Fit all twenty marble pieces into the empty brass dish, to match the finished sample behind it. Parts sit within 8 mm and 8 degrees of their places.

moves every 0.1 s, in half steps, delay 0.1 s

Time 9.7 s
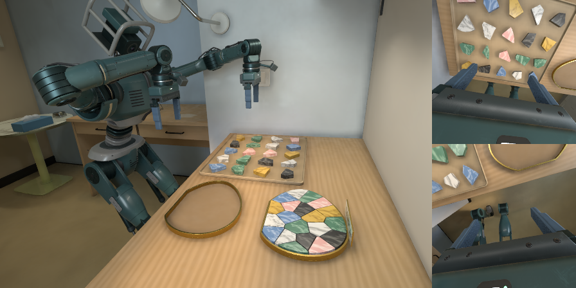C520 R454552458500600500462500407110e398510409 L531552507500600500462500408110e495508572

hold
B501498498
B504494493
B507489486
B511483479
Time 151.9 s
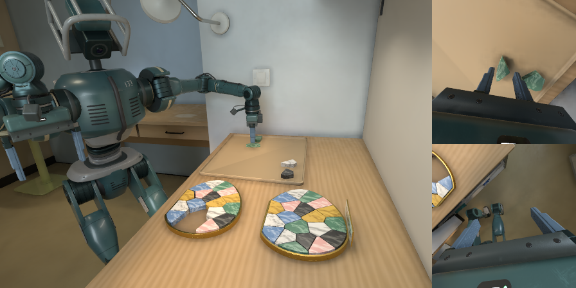C520 R402552378500600500429500430110e330516363 L534599528501600500519500598041e480536580

hold
L501514498
L501526498
L500522500
L499512502500500500496
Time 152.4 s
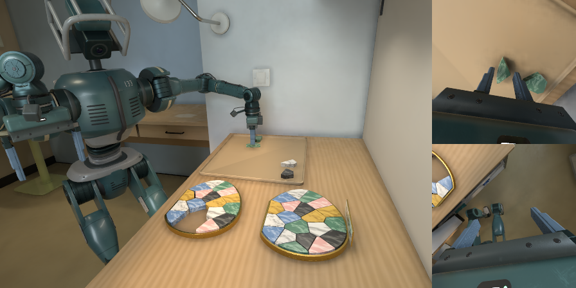C520 R402552378500600500429500430110e330516363 L534602527500600500519500598041e480536580

hold
L500502500
L501500498500500500496
hold
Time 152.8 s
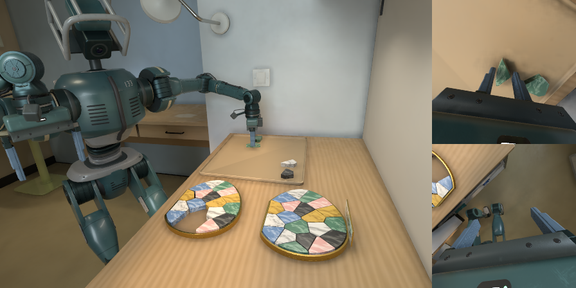C520 R402552378500600500429500430110e330516363 L534603528500600500519500598033e480536580

L500500500500500500496
hold
L500500500500500500496
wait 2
L500498500
L500486500
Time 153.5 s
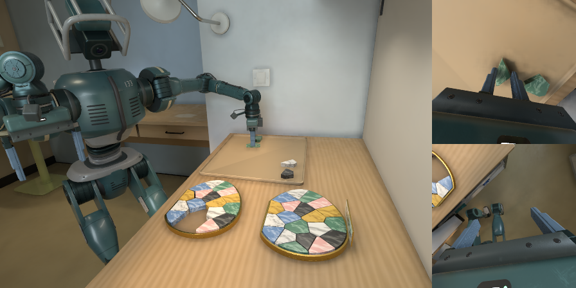C520 R402552378500600500429500430110e330516363 L534603528500600500519500598030e480536580

L499472498
L494462486500502500500
L487460469e508504494
L476466447500504500500e519502487
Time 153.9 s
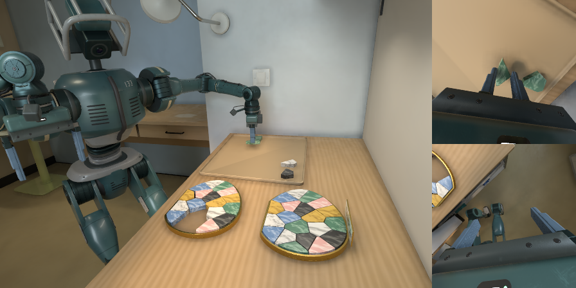C520 R402552378500600500429500430110e330516363 L533597525501600500520500598030e481536580

L468478426500504500500e532492478
L460490406500506500500e546484466
L453496394500506500500
L450498389500506500500
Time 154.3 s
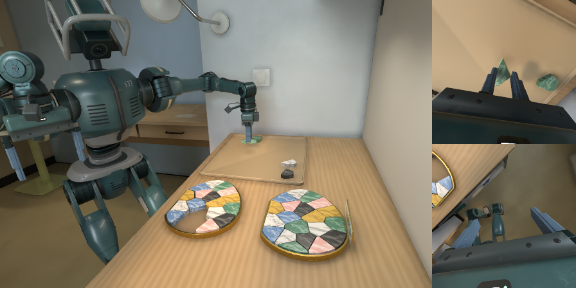C520 R402552378500600500429500430110e330516363 L525593508501600500524500597030e490533572

L450500389499506502500
L450500389498506501500
L450500389498506499500
L450500389500506500500e559472397
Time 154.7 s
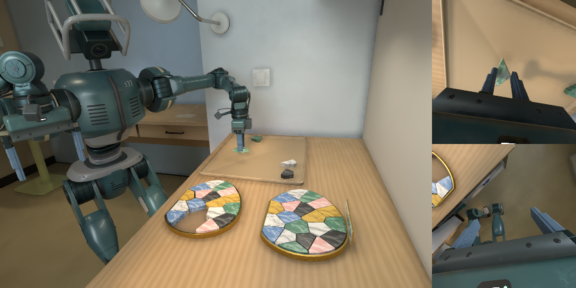C520 R402552378500600500429500430110e330516363 L513593483501600500528500596030e505528554

L451500387499506502500e551468388
L453498387498506499500
L450498389498506499500
L450500389499506502500
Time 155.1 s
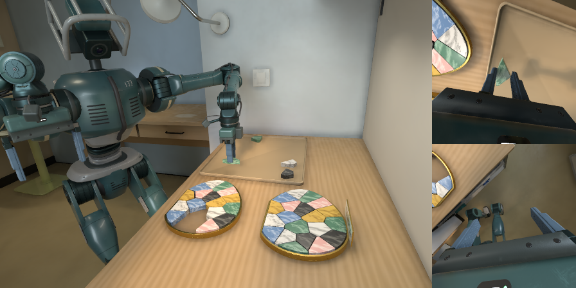C520 R402552378500600500429500430110e330516363 L502593458501600500532500595030e514523527

L452500389500506500500e507488375
L450500389498506499500e495490377
L450498389498506499500e485498378
L452498389498506499500e476500386
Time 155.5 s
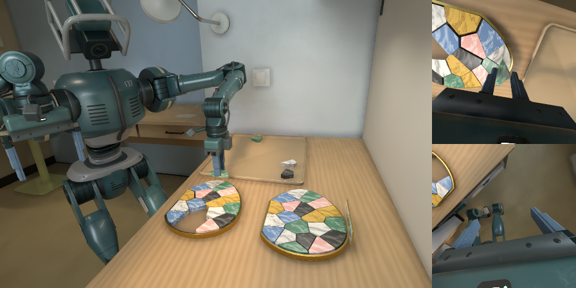C520 R402552378500600500429500430110e330515363 L490593433501600500537499593030e513521499

L453500387498506499500
L453500387498508499500
L452500389498508501500
L454504396498506499500e443512405
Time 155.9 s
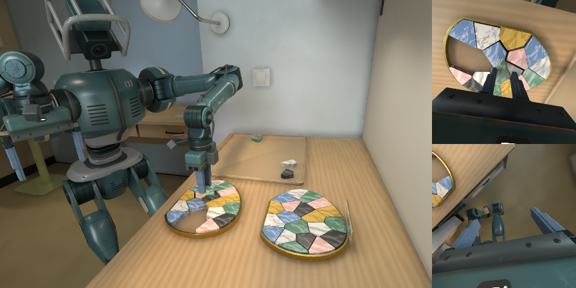C520 R402552378500600500429500430110e330516363 L479593408500600500542500591030e503524475

L460510406498504499500e439512412
L468516426498504499500e447516434
L480518444498504499500
L490516465
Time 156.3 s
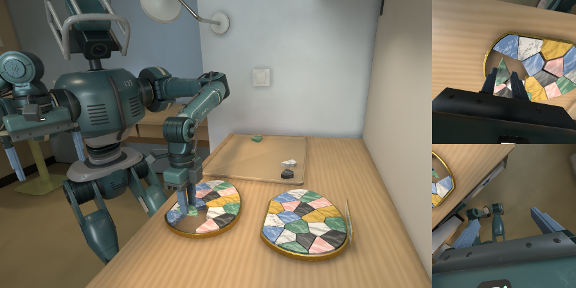C520 R402552378500600500429500430110e330516363 L470595390500600500545500589030e491527459

L495512484
L500508494
hold
L502500501
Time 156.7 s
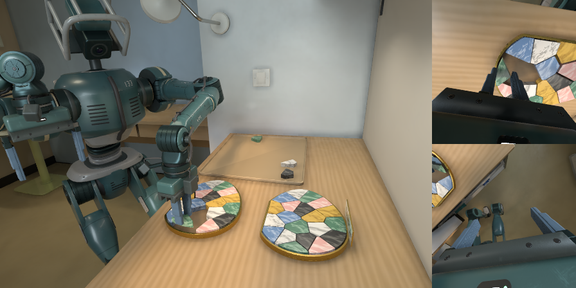C520 R402552378500600500429500430110e330516363 L469598386500600499545500589030e489529457

hold
hold
L502504501
L504508501
L503510503
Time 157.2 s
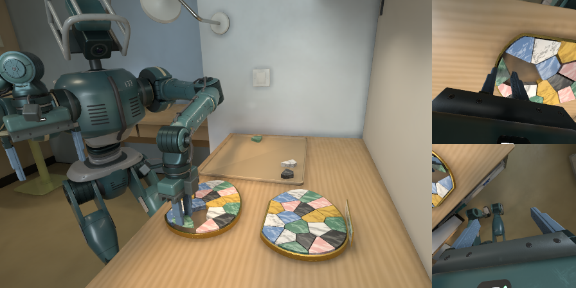C520 R402552378500600500429500430110e330516363 L469599386500600499545500589030e489529458

L502512501
L499516498
L497520495
L497514495
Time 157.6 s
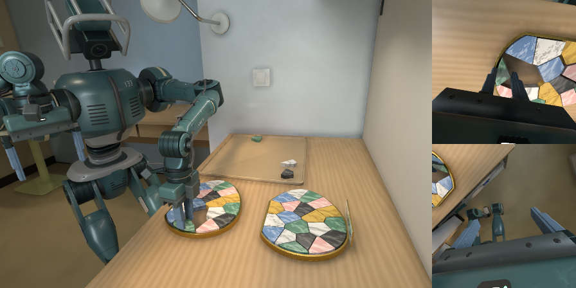C520 R402552378500600500429500430110e330516363 L469602386500600499545500589030e489532457

L499506498500500500510
L501500498500500500506
hold
hold
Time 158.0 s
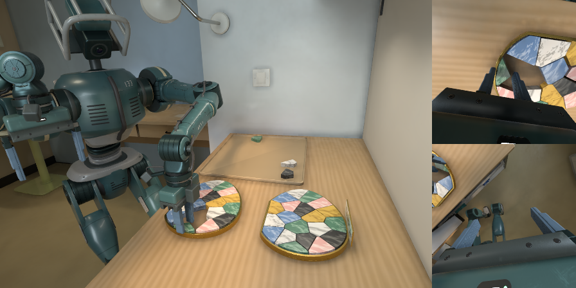C520 R402552378500600500429500430110e330516363 L469603385500600500545500589036e488532457

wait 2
L500486500
L501470502500498500532
L511460512500492500500
L524462524500484500500e524468524
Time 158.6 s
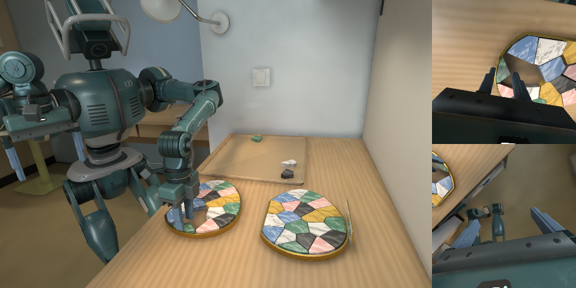C520 R402552378500600500429500430110e330516363 L469599386500600499544500590040e490529458

L540470539500470500500
L556480555502458501500
L571490568500448500500
L581498579500442500500
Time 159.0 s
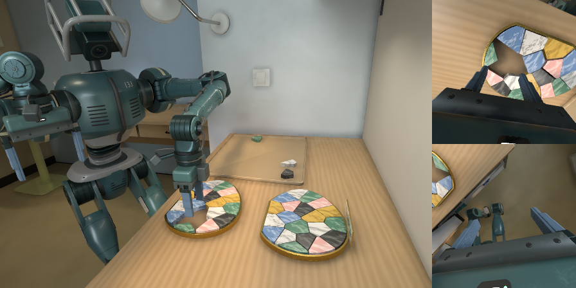C520 R402552378500600500429500430110e330516363 L480593396501600500519500598068e500524470

L584500582500440500500e550486584
L584500582502438501500e541488584
L585500584502438501500e535494584
L585502584500438500500e529496584
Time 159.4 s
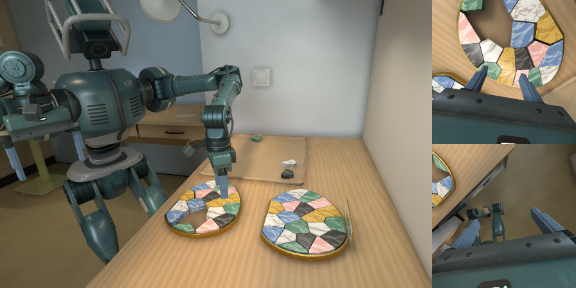C520 R402552378500600500429500430110e330515363 L499592414501600500472500596068e510522489

L584502582500438500500e522498584
L584500582500440500500e516498578
L586500583500440500500
L584500582500438500500
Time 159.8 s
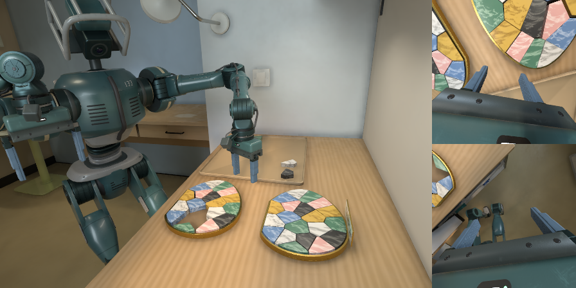C520 R402552378500600500429500430110e330516363 L518593432501600499431501573068e514522508

L584500582502438501500
L584500582502438501500e499500558
L586502583500438500500
L584502582500440500500
